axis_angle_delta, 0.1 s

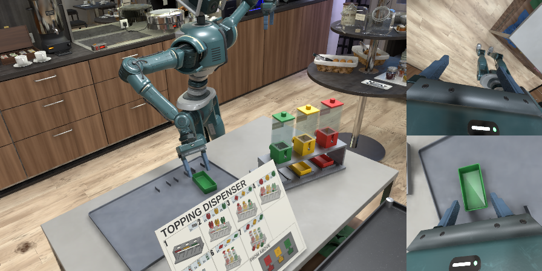R 277 -616 49, 47 -34 -81, -58 -82 1, 71. L 300 291 430, 0 0 -100, 0 -100 0, 110. Base. Camera 783 -1552 831, -39 77 -50, 90 42 -6

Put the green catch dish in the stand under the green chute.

right position: 0.0 0.1 -1.4; rotation: -0.81 0.59 0.04 0.3
left position: 0.0 0.0 0.0
